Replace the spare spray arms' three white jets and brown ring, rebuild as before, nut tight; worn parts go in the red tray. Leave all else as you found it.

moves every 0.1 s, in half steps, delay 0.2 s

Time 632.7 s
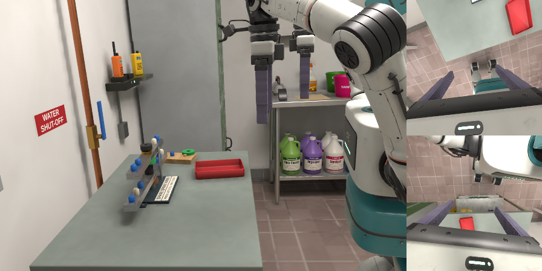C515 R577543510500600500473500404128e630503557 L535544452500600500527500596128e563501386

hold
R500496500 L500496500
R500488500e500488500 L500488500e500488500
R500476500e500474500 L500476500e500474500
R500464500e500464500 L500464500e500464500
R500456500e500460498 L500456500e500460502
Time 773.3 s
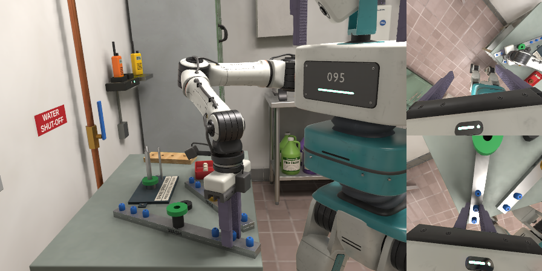C515 R509608419500600500555500583028e493520489 L548502372500600501428499570128e616465357

R500468500
R500480500
hold
hold
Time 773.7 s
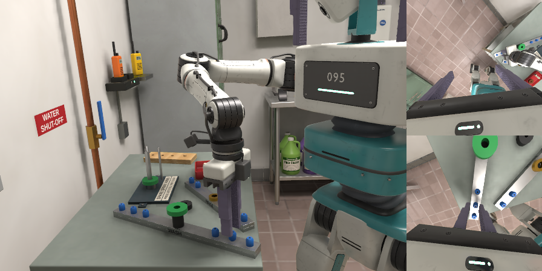C515 R509601419500600500555500583028e493517491 L548502372500600501428499570128e616465357

R500500500500500500472
hold
hold
hold
hold
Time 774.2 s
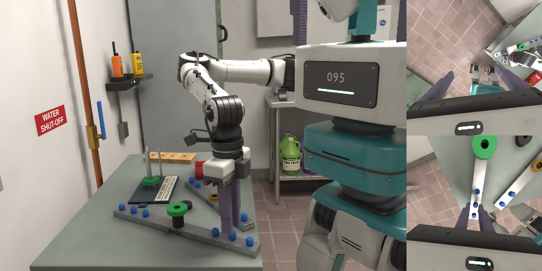C515 R509600419500600500555500584013e493517491 L548502372500600501428499570128e616465357

hold
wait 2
R500510500
R500518500
R500522500
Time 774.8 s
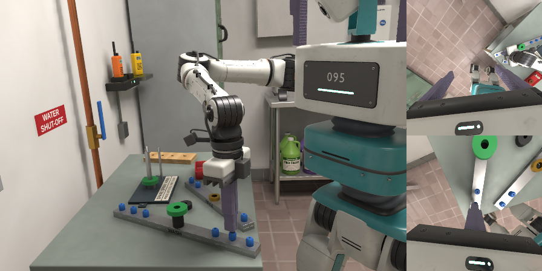C515 R509600419500600500555500583000e493517491 L548502372500600501428499570128e616465357

R500522500
R500530500
R502540500
R502548502
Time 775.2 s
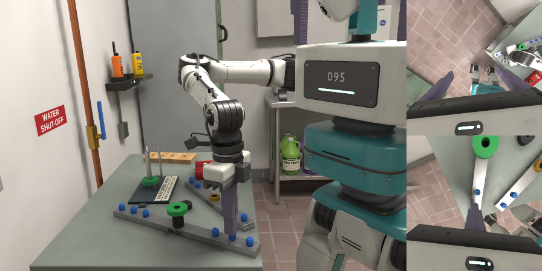C515 R509602419500600499555501583000e493518490 L549502372500600501428499570128e616465357

R503550503
R503548503
R503544503
R503524503
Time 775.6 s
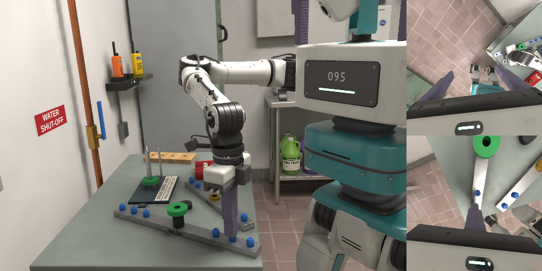C515 R509604419499600499555501583000e493519490 L549502372500600501428499570128e616465357

R503506503
R502500502
R502500502500500500500
hold
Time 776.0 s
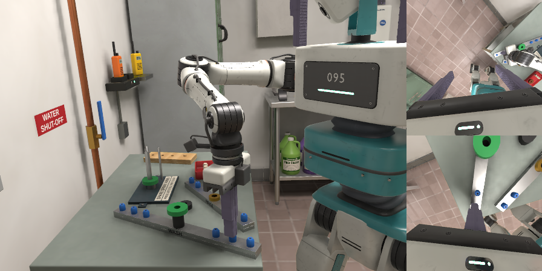C515 R509603419500600500555500583000e493519490 L548502371500600501428499570128e616465357

hold
R496482501500500502500e502484498
R491464506503500505500e504466499
R469452519510500516500e507456496
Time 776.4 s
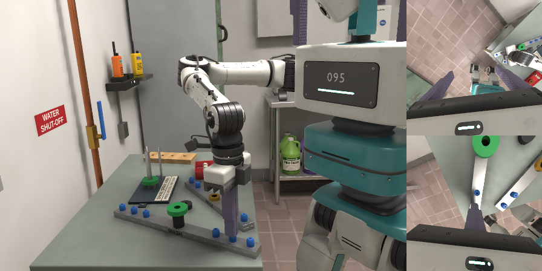C515 R509603419500600500555500583000e493519490 L548502372500600501428499570128e616465357

R445452537518500525540
R426458545521500530540
R425472548519500529540
R439486540515500523540
